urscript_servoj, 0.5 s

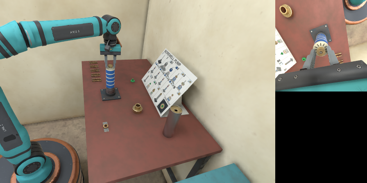R joints -39 -6 94 0 92 -61, 472 334 218, 0 0 -100, -99 -17 0, 34. Camera 559 -475 624, 9 81 -58, 99 -4 11
servoj([-0.6837, -0.1069, 1.6370, -0.0042, 1.6117, -1.0562])
rq_move(175)

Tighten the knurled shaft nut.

servoj([-0.6844, -0.1085, 1.6381, -0.0060, 1.6093, -1.8471])
rq_move(219)
